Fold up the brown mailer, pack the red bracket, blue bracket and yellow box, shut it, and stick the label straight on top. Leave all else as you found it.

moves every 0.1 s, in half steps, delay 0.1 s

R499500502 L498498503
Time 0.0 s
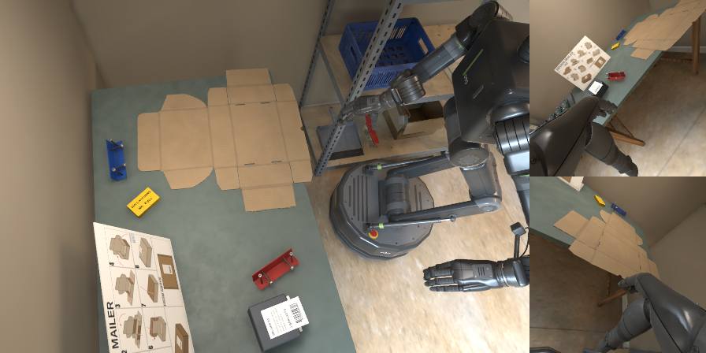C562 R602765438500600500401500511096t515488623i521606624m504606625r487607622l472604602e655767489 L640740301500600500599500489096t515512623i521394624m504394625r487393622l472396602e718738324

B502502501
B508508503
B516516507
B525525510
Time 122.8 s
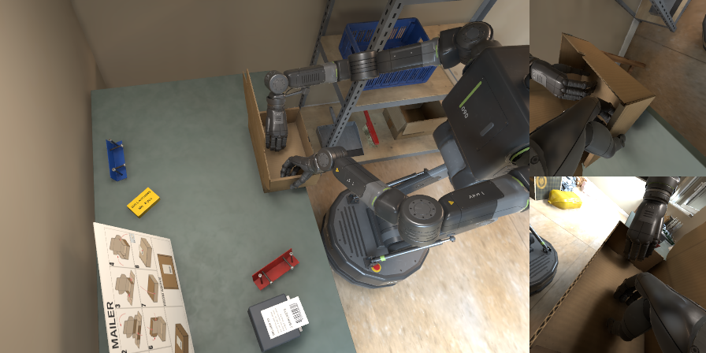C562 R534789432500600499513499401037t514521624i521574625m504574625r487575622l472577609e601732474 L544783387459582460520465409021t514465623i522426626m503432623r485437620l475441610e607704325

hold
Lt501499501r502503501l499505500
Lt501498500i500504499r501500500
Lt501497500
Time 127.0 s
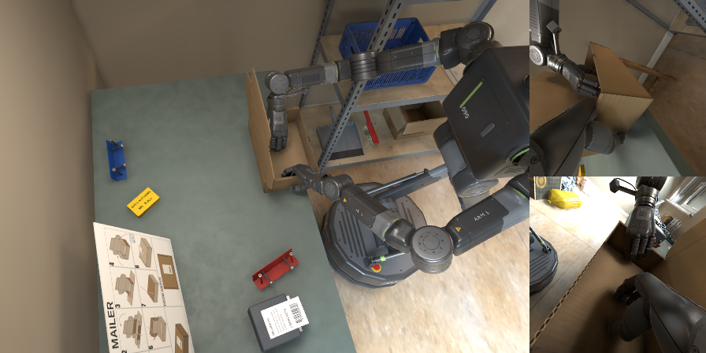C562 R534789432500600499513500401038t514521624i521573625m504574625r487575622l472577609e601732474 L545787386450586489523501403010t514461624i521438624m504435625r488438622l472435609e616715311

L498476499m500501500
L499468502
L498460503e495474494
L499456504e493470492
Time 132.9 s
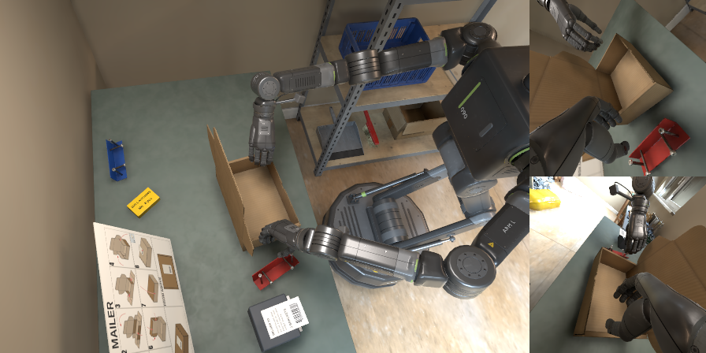C562 R519755397500600500503500400040t515519624i521574626m504574625r487575622l472577609e588704445 L528764325472592473552491415036t515478624i521428626m504428625r488427622l473425609e623695294

L500502490499492494500
hold
hold
hold
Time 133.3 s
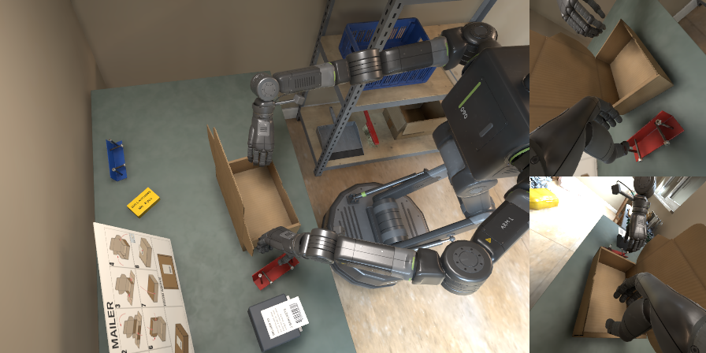C562 R519755397500600500502500400040t515519624i521574626m504574625r487575622l472577609e588702444 L528765321480593471558488420036t515478624i521428626m504428625r488427622l473425609e622694296

hold
hold
hold
R508498503
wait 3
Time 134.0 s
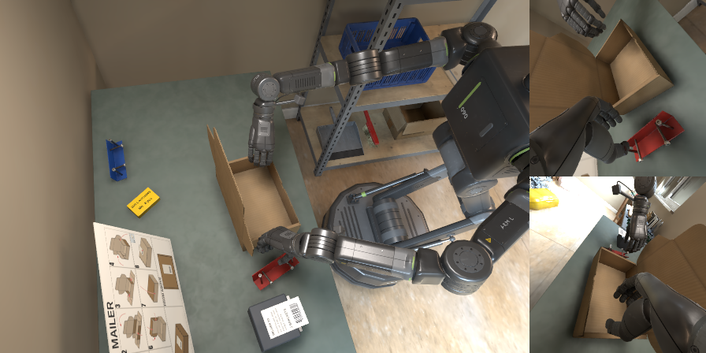C562 R519755397500600500502500400040t515519624i521574626m504574625r487575622l472577609e588703445 L527765321480593471558488420036t515478624i521428626m504428625r488427622l473425609e622694296

hold
R505496504
R505496504500502500500 B501499501
R508498506 L504498505 B501499502
R510498507 B502498503
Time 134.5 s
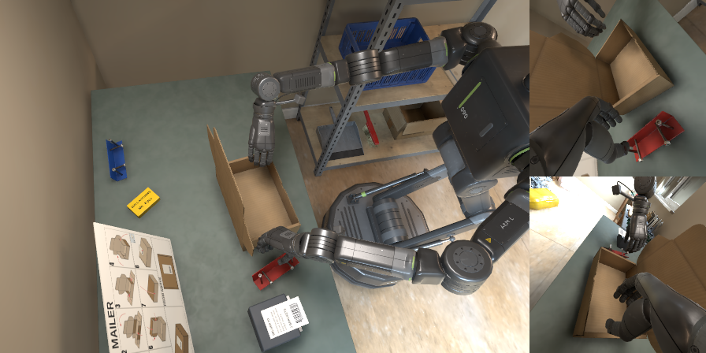C562 R519755397500600500502500400040t515519624i521574626m504574625r487575622l472577609e588704445 L528765321480593471558488420036t515478624i521428626m504428625r488427622l473425609e621694296

R510498510 L504498508500502500500 B503498503
R511496508499502502500 L504496508 B504497505
R512500511 L506496509500504500500 B504497506
R515498511500504500500 L506496509 B505496507
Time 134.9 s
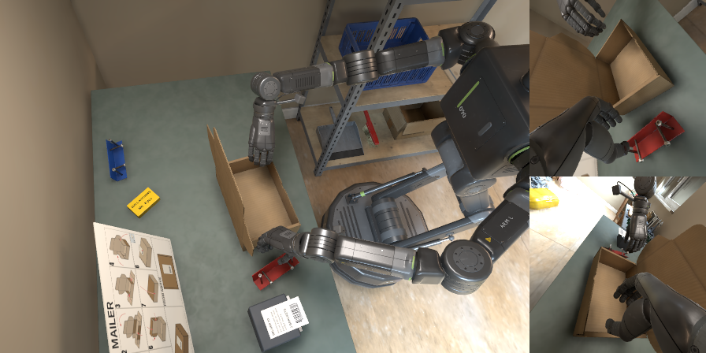C562 R519755397500600500502500400040t515519624i521574626m504574625r487575622l472577609e587708449 L527765321480593471558488420036t515478624i521428626m504428625r488427622l473425609e621694296

R516496512 L506496512499504502500 B505496507
R518498513500504500500 L506498512 B506495508
R517498515498504499500 L507498515500504500500 B507494509
R518498516498504499500 L508496513500504500500 B508494510
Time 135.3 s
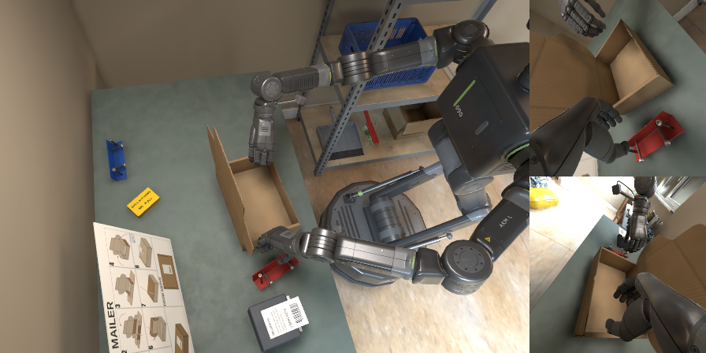C562 R520755397500600501501501400040t515519624i521574626m504574625r487575622l472577609e585714454 L528765321479593470558488420036t515478624i521428626m504428625r488427622l473425609e622694296

R519498519500504500500 L507496518500506500500 B508494511
R524500518500506500500 L508498516500506500500 B509493512
R524496518500506500500e510524537 L510496517500506500500 B509492513
R523498519500506500500 L509498519500504500500 B509492513
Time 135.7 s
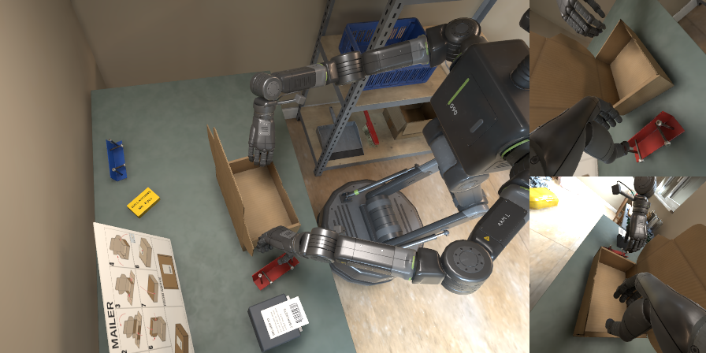C562 R520755397500600500501500400040t515519624i521574626m504574625r487575622l472577609e582720459 L527765321479593471558488419036t515478624i521428626m504428625r488427622l473425609e621694296

R525498521500506500500 L510498520500506500500 B510492513
R527498520500506500500 L510496520500506500500 B511492514
R526498522498506499500 L509498519500506500500 B512491515
R528498523500506500500 L510498520500506500500 B512490516
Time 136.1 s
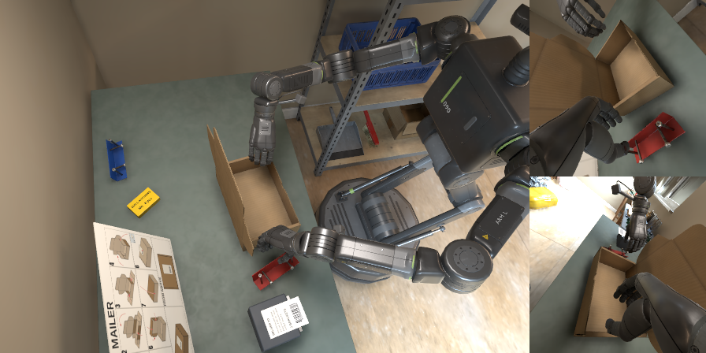C562 R520755397500600500501500400040t515519624i521574626m504574625r487575622l472577609e577725465 L527765322479593471558488419036t515478624i521428626m504428625r488427622l473425609e621694296

R529498524500508500500 L510498520500508500500 B512490517
R529500524500508500500 L511496523500508500500 B512490517
R531496525498508499500 L513496522500508500500 B513490517
R532498524500506500500 L512498524500508500500e496494502 B514490518
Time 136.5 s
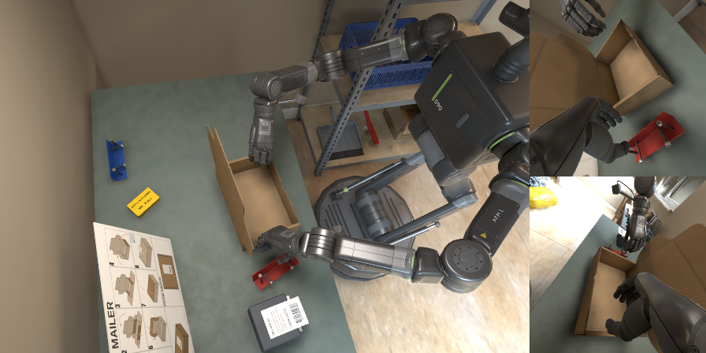C562 R520755398500600500501500400040t515519624i521574626m504574625r487575622l472577609e572729470 L527765321479593471558488420036t515478624i521428626m504428625r488427622l473425609e621694296

R531498525501508498500 L511498523500508500500 B514490518
R529500524500508500500 L509498524500508500500 B514489518
R533498526500508500500 L512498524500508500500 B514489518
R534498528500508500500 L514498525500508500500 B514489520
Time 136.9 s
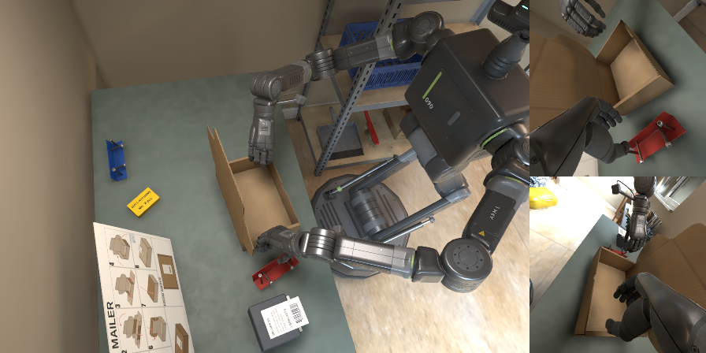C562 R519755398500600500500500400040t515519624i521574626m504574625r487575622l472577609e565733475 L527765321479593471558488419036t515478624i521428626m504428625r488427622l473425609e621693297

R533498526500508500500 L512498524500508500500 B514489519
R535498526500508500500 L514498525500508500500 B514488520
R535498526500508500500 L511498525500508500500 B515488519
R533498526500508497500 L511498525500508500500 B515489520
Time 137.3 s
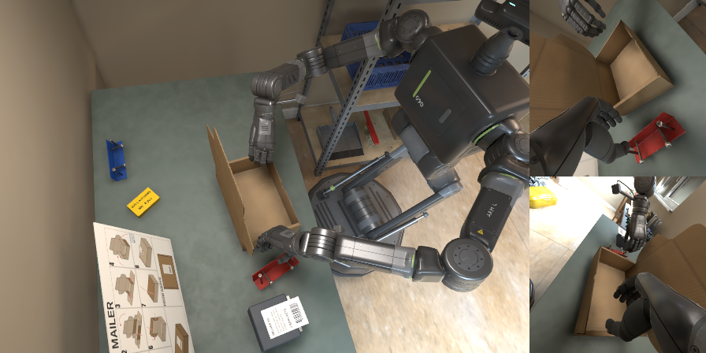C562 R520755398499600500501500400040t515519624i521574626m504574625r487575622l472577609e558737479 L527765322479593471558488419036t515478624i521428626m504428625r488427622l473425609e621693297

R533498526500508497500 L512498524500508500500 B515489520
R534500525501508498500 L512498524500508500500 B514488520
R537496524500508500500 L514498525500508500500 B514488519
R534496528500508500500 L513496527500508500500 B514489519
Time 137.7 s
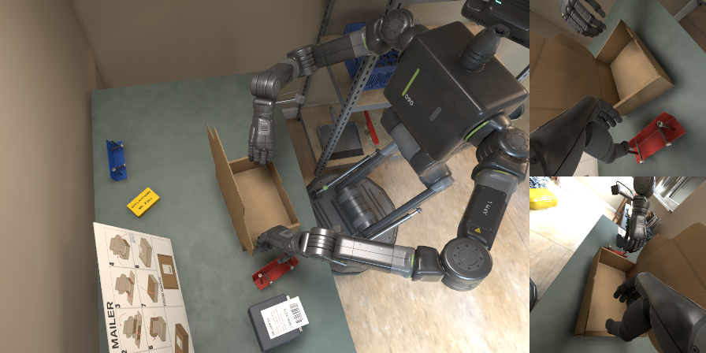C562 R519755398500600500501500400040t515519624i521574626m504574625r487575622l472577609e550739483 L527765321479593471558488420036t515478624i521428626m504428625r488427622l473425609e621693297

R534498528500508500500 L512498524500508500500 B515489519
R532500524500508500500 L512498521500508500500 B514489519
R532498524500508500500 L512498521500508500500 B514489519
R531498525500508500500 L512498524500508500500 B514489518
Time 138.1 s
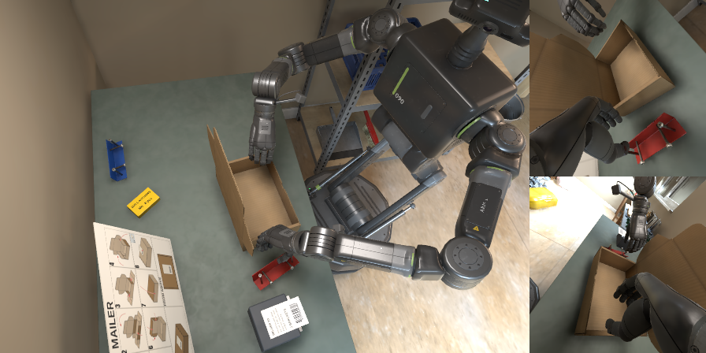C562 R520755398500600500501500400040t515519624i521574626m504574625r487575622l472577609e543741486 L527765322479593470558488420036t515478624i521428626m504428625r488427622l473425609e621693297

R534498525500508500500 L512498524500508500500e500494500 B514489518
R532500524500508500500 L511498523500508500500 B513490518
R529498524500506500500 L509498522500508500500 B512490517
R529496521500506500500 L512496521500508500500 B512490516
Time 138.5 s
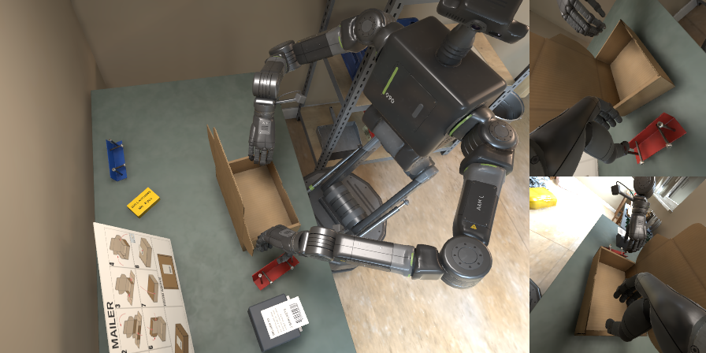C562 R519755398500600500500500400040t515519624i521574626m504574625r487575622l472577609e536742488 L527765322479593470558487419036t515478624i521428626m504428625r488427622l473425609e620692298

R529498521500506500500 L511498518500506500500 B512490516
R527500520500506500500 L509498519500506500500 B512491516
R527498520500506500500 L510498517500506500500 B512491515
R526498519501506498500 L510498517500506500500 B511492514
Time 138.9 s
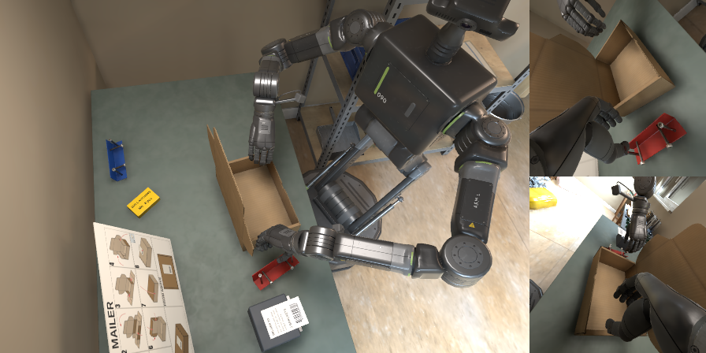C562 R519755398500600500501500400040t515519624i521574626m504574625r487575622l472577609e529742490 L527765322479593470558487419036t515478624i521428626m504428625r488427622l473425609e620692298

R524498518501506498500 L509498519500506500500 B510492513
R524498518502506501500 L510498517500506500500 B509493513
R523498517500506503500 L509496514500506500500 B509493512
R521498515500506500500 L509496514500506500500 B508493512
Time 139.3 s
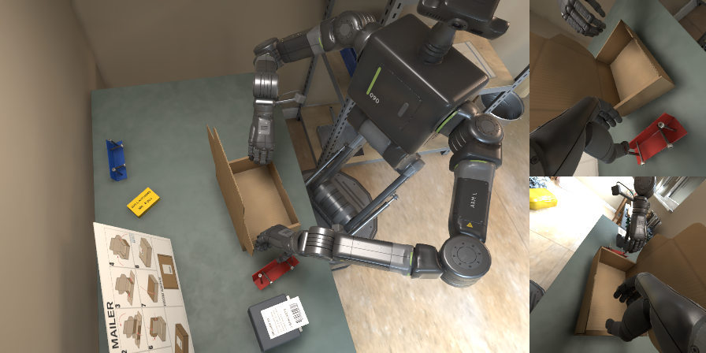C562 R519755398500600500500500400040t515519624i521574626m504574625r487575622l472577609e523742490 L527765322479593470558487419036t515478624i521428626m504428625r488427622l473425609e620692298

R518498513 L507498515 B508494510
R518498513500504500500 L505500514500504500500 B507494510
R518498513 L506498512 B507495508
R515498511500504500500 L507498510500504500500 B506495508
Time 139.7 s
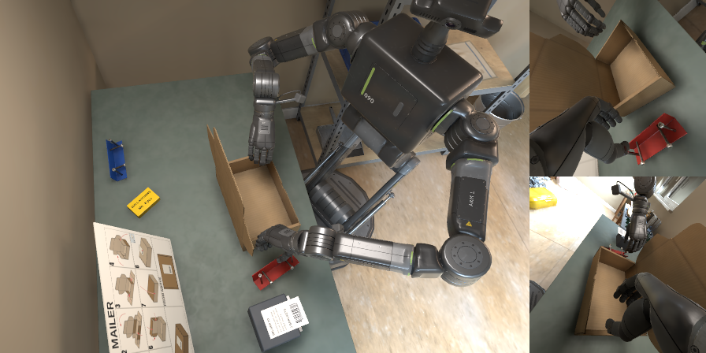C562 R519755398500600500500500400040t515519624i521574626m504574625r487575622l472577609e518742490 L526765322479593470558487419036t515478624i521428626m504428625r488427622l473425609e620692299

R512498511 L506496509 B505496507
R511498508500502500500 L505498506500504500500 B504496506
R511498508500502500500 L505498506 B504497505
R510498507 L505498506 B503498504
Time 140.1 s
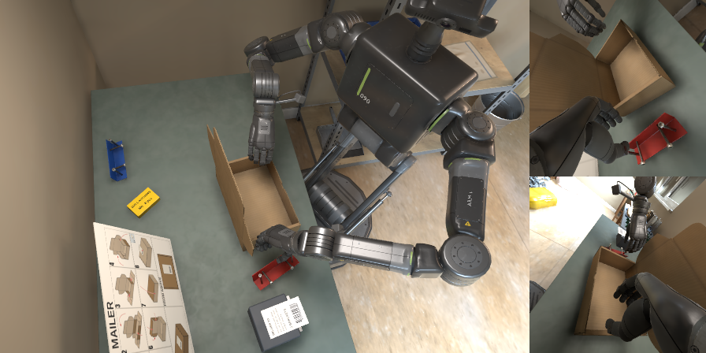C562 R519755398500600500500500400040t515519624i521574626m504574625r487575622l472577609e515742491 L526765322479593470557487419036t515478624i521428626m504428625r488427622l473425609e620692299

R506498505 B502498503
R506498502 L503498502 B501499502
B501499501
hold
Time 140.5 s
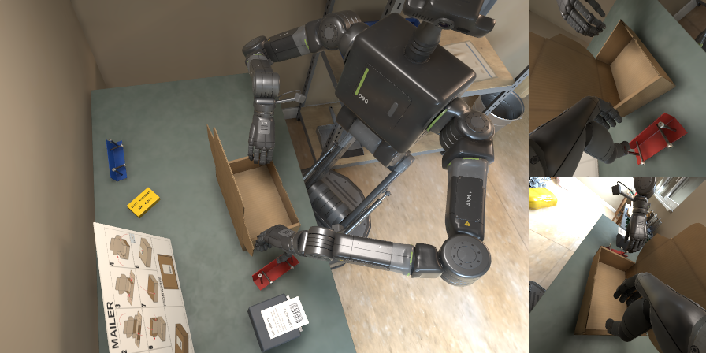C562 R519755398500600500501500400040t515519624i521574626m504574625r487575622l472577609e513742491 L527765322479593470558487419036t515478624i521428626m504428625r488427622l473425609e620692299

hold
R502498501500502500500
hold
hold
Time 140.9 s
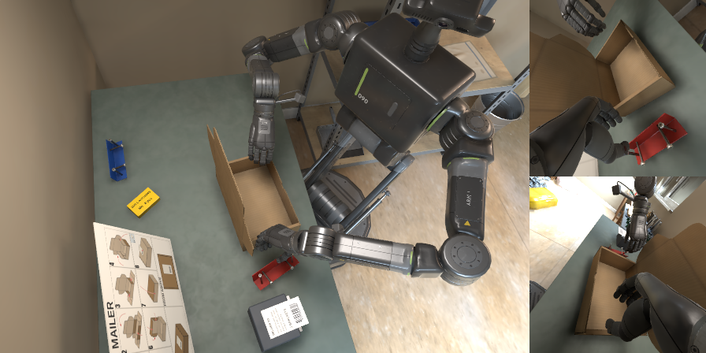C562 R519755398500600500500500400040t515519624i521574626m504574625r487575622l472577609e513742491 L526765322479593470558487419036t515478624i521428626m504428625r488427622l473425609e620692299

hold
L503518500t500494500i500506499m500505500r500506500l500505500
L504536498
L505550496m500505500l500505500
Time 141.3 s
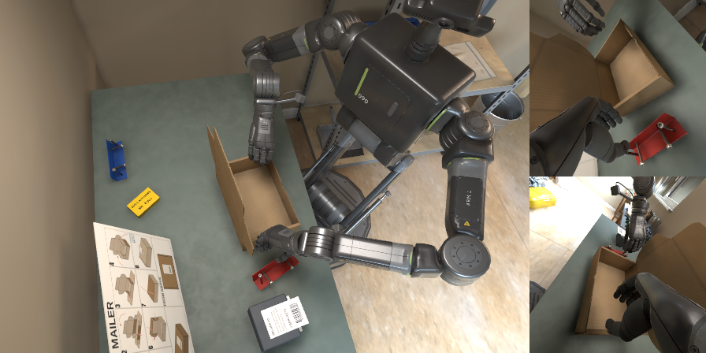C562 R519755398500600500500500400040t515519624i521574626m504574625r487575622l472577609e513742491 L527767322479593470558487419030t515476625i521431625m504430625r488431622l473428609e620693299

L504548495t500495499i500502500m500501500
L504550498t500499500m500501500
L505548496502500501500t500501500
L505542496
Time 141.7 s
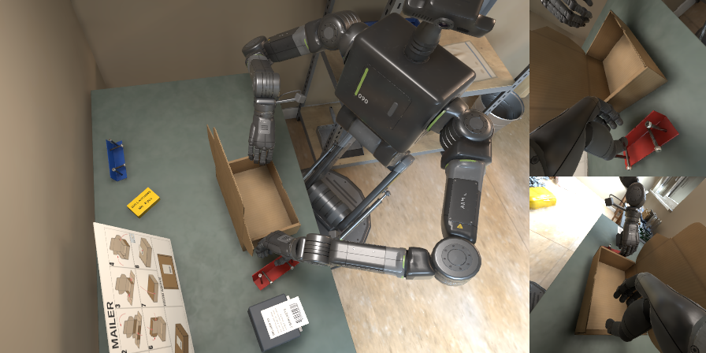C562 R519755398500600500500500400040t515519624i521574626m504574625r487575622l472577609e513742491 L527777321479593470558487419023t515471624i521434625m504433625r488433622l473431609e619698300

L508536493i500499500e498516503
L506532492
L506530492
L505520496
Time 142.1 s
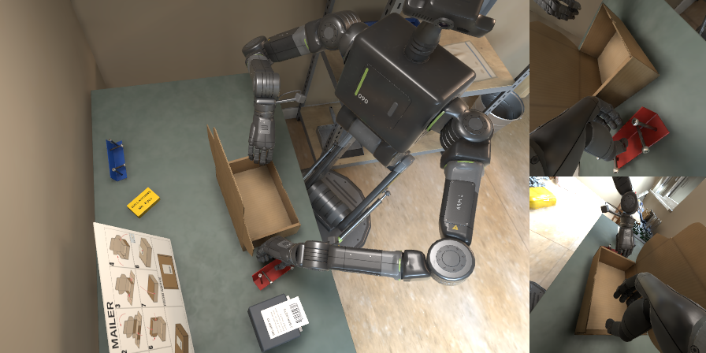C562 R519755398500600500500500400040t515519624i521574626m504574625r487575622l472577609e513742491 L528784320479593471558488419025t515473624i521433625m504433625r488433622l473431609e619702300

hold
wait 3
L503498500
L504498498
hold
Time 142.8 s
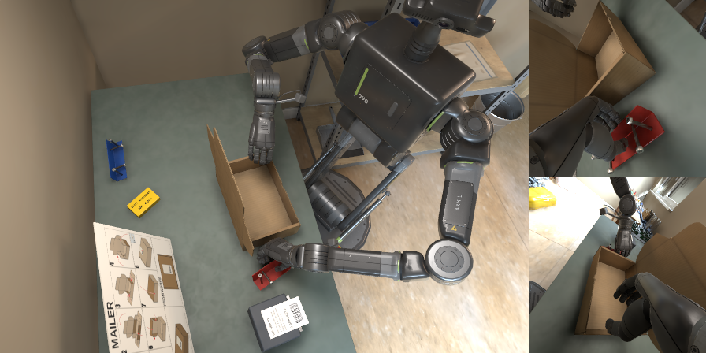C562 R519755398500600500500500400040t515519624i521574626m504574625r487575622l472577609e513742491 L528786320479593471558488419025t515473624i521433625m504433625r488433622l473431609e619704301

hold
hold
Lt500495500i500504500m500505500r500505500l500505500
hold
Lt500495500i500505500m500505500r500506500l500505500
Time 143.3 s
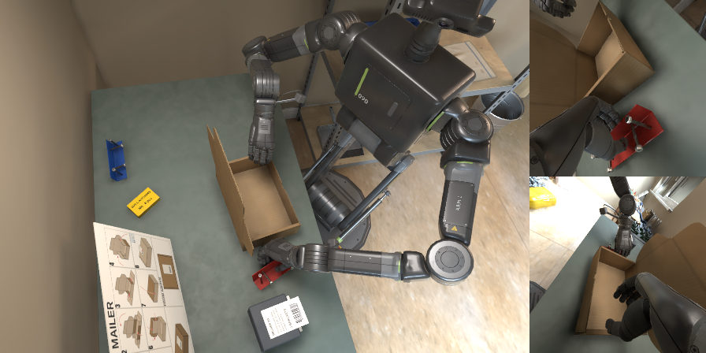C562 R519755398500600500500500400040t515519624i521574626m504574625r487575622l472577609e513742491 L529786319479593471558488419020t515470624i521435625m504436625r488436622l473434609e619704301

Lt500496500i500505500m500505500r500506500l500505500
Lt500496500i500505500m501500500r500506500l500505500
Lt500496500i500505500m500499500r500506500l500505500
Lt500496500i500505500r500506500l500505500
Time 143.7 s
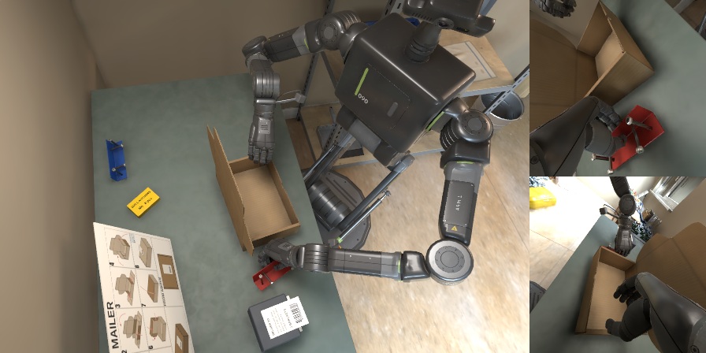C562 R519755398500600500500500400040t515519624i521574626m504574625r487575622l472577609e513742491 L529786319479593471558488419010t515465624i521441625m504439626r488443622l473440609e619704301

Lt500496500i501500500l500505500
Lt500499500i500501500m500501500r500501499l500502500
Lt501492497i500505498m500503499
Lt502485494i499509497m501505498r500501499
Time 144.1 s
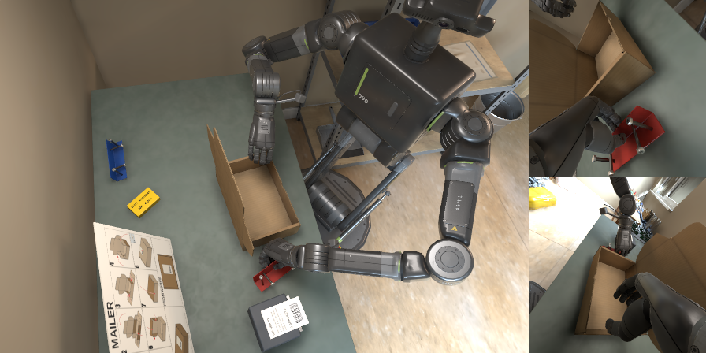C562 R519755398500600500500500400040t515519624i521574626m504574625r487575622l472577609e513742491 L529786319479593471558488419008t515463625i521442626m504438626r488446622l473445609e619704301

Lt502481493i499511496m501505498r500503499
L500494500t502483493r500504498
L500484500t502483493i499512495m500504498l500501500
L500462500i499513495r501504498
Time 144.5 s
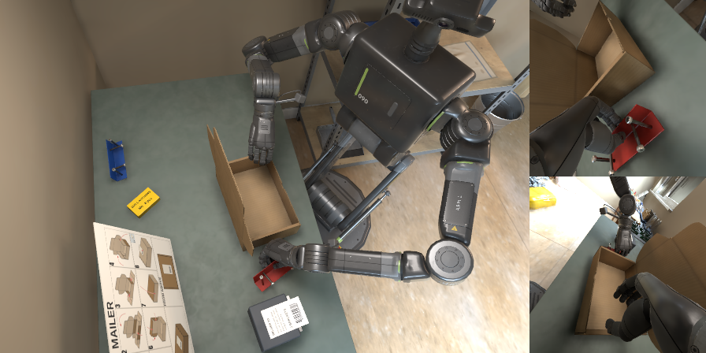C562 R519755398500600500500500400040t515519624i521574626m504574625r487575622l472577609e513742491 L529786319479593471558488419004t515461624i521443626m505441624r487446622l473445609e619704301

L502436501m500503499r501503499
L502416501r501501500
L500408503e513448489
L500406503
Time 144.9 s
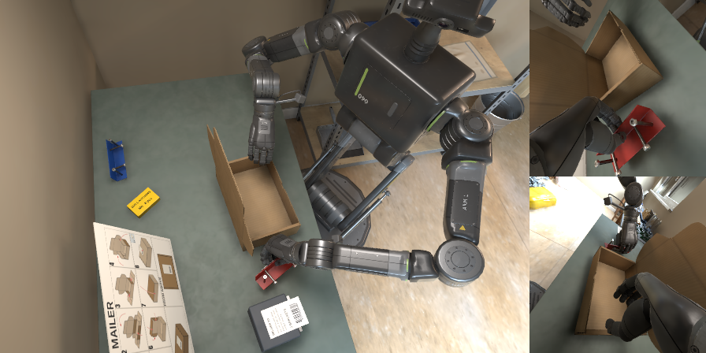C562 R519755398500600500500500400040t515519624i521574626m504574625r487575622l472577609e513742491 L529776319479593471558488419003t516461624i520443625m504443624r488448621l473446609e621699299

L502410501
L502428501
L502460501
Lt500482493
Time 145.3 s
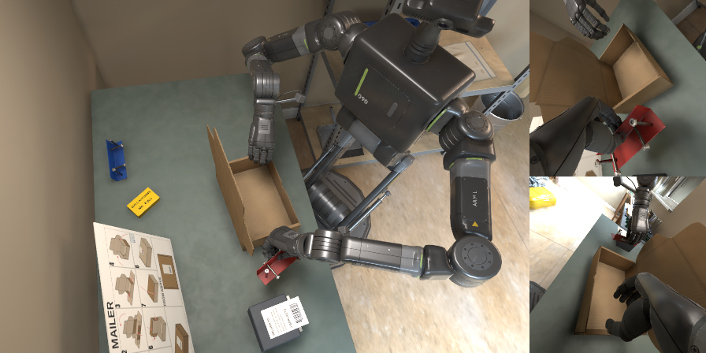C562 R519755398500600500500500400040t515519624i521574626m504574625r487575622l472577609e513743491 L529759319479593471558488419003t516461624i520443625m504443624r488448621l473446609e624691298

L500496500
hold
R498498506500502500500t500502500i500498500m500498500r500498500l500498500 L504496505
R479496532500514500500t500504500i500497500m500499500 L520488534500506500500
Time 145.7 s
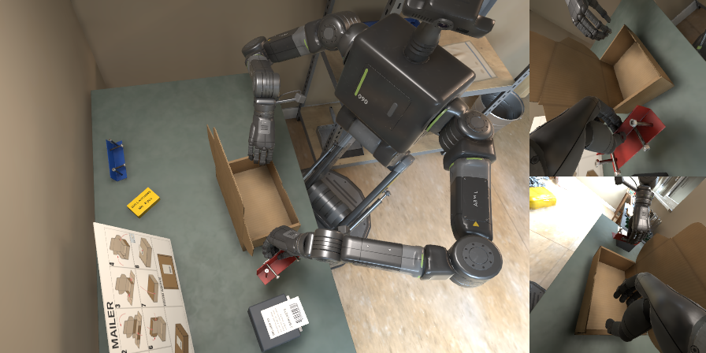C562 R519755398500600500500500400040t515519624i521574626m504574625r487575622l472577609e513743491 L529759319479593471558488419003t516461624i520443625m504443624r488448621l473446609e624690298

R458492561500528500500t500502500i500498500m500499500l500499500 L534482565499510502500e511484498
R442490582500538500500 L524478589497516500500e494480501
R439490584499538502500t500499500 L499482596498518499500e468484506
R435492579500538500500e534458582 L476488597501522498500e439494515
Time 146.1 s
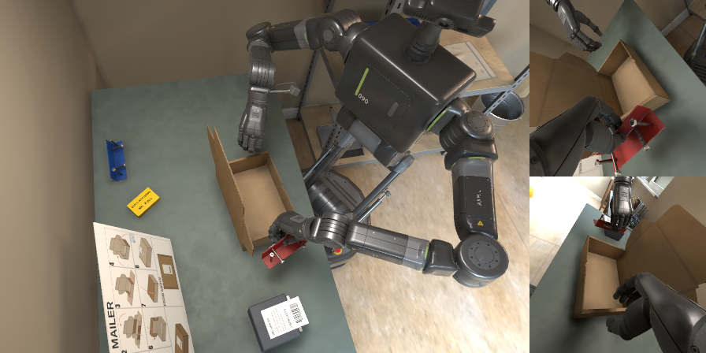C562 R511753410501600500481500402035t515522624i521572626m504573625r487573622l472575609e516737503 L532756331476593472552488415003t516461624i520443625m504443624r488448621l473446609e625688298

R431492574502540501500e536466566 L463490592500522500500e429496520
R429494567503540500500e533480546 L455500586500522500500e422504525
R426494560504540498500e523488529 L453516575500518500500e424514529
R422494552505538496500 L465546548500512500500e445532524
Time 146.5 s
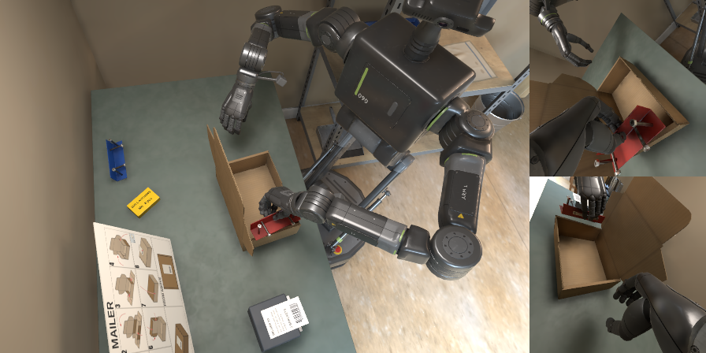C562 R497752424501600500456501410036t515521624i521572626m504573625r487573622l472575609e522730516 L525756349473593476539487409003t516461624i520443625m504443624r488448621l473446609e612687301

R418498544507538498500 L482574521500506500500e467546518
R417498538507538498500 L496586502t499483493i500513495e485548511
R414496536507538498500 L502584497e490546510
R414496536507538498500 L502576497e493542510
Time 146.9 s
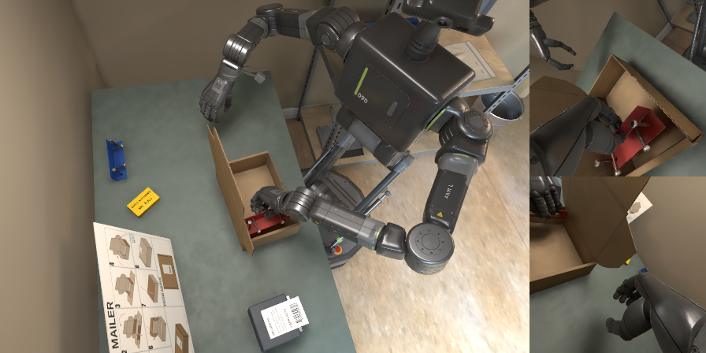C562 R481752432504600503435505424036t515521624i521572626m504573625r487573622l472575609e523729518 L521770354473593477535487407003t515461624i521443625m504443624r488448621l473446609e604695305

R418496537505536496500 L503572500e495542511
R448498524504524498500 L502552501e493530510
R480498510 L504528501e495520506
L503512500e502508501
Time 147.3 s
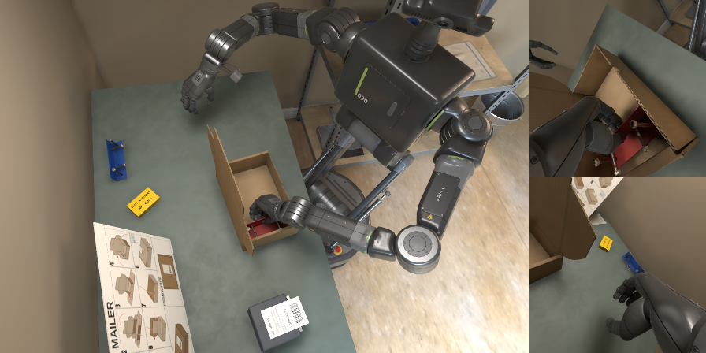C562 R467752438508600505421509439036t515521624i521572626m504573625r487573622l472575609e519726516 L520783354473593477535487407003t515461624i521443625m504443624r488447621l473446609e602703307

L504510501e499506502
L503506500e499502502
Le499500502
hold
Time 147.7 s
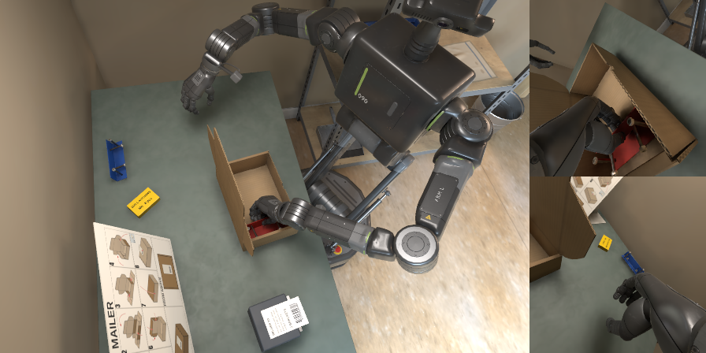C562 R468752438507600505421509439036t515521624i521572626m504573625r487573622l472575609e518726516 L521785354472593477535488407003t515461624i521443625m504442624r488447622l473446609e602704308

hold
hold
hold
hold
R502496494
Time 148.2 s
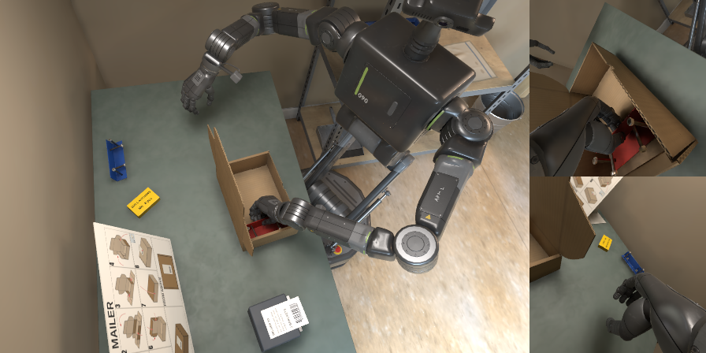C562 R468752438507600505421509439036t515521624i521572626m504573625r487573622l472575609e519726516 L521785354472593477535487407003t515461624i521443625m504442624r488447622l473446609e602704308

R500496493
hold
hold
hold
